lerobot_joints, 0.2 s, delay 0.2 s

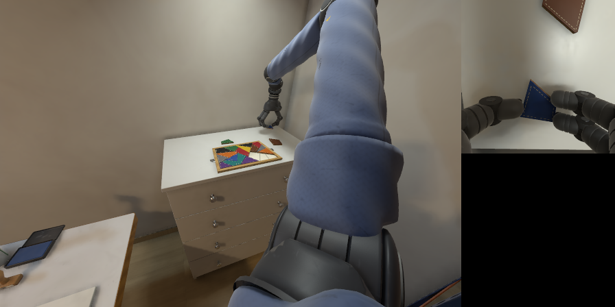R joints -17 133 -34 76 -41 51 39, 518 -993 44, 1 0 -100, 57 82 1, 33, tips 0 -29 159, 15 24 159, -15 30 161. Torso joints 546. Base. Head -51 32. Camera 110 -79 434, 53 -66 -53, -78 -63 0
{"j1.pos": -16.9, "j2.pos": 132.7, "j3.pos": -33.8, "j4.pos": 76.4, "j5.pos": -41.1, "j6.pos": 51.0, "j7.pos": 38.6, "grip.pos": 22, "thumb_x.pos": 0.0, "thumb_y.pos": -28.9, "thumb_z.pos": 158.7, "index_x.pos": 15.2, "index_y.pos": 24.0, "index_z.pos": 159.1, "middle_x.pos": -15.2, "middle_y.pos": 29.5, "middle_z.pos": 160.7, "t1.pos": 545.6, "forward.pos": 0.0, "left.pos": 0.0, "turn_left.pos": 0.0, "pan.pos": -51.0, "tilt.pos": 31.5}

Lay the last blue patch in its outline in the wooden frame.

{"j1.pos": -13.0, "j2.pos": 140.4, "j3.pos": -42.8, "j4.pos": 90.4, "j5.pos": -26.8, "j6.pos": 48.8, "j7.pos": 3.3, "grip.pos": 12, "thumb_x.pos": 0.0, "thumb_y.pos": -23.9, "thumb_z.pos": 156.5, "index_x.pos": 15.2, "index_y.pos": 22.0, "index_z.pos": 158.1, "middle_x.pos": -15.2, "middle_y.pos": 22.7, "middle_z.pos": 158.4, "t1.pos": 545.1, "forward.pos": 0.0, "left.pos": 0.0, "turn_left.pos": 0.0, "pan.pos": -51.0, "tilt.pos": 31.5}
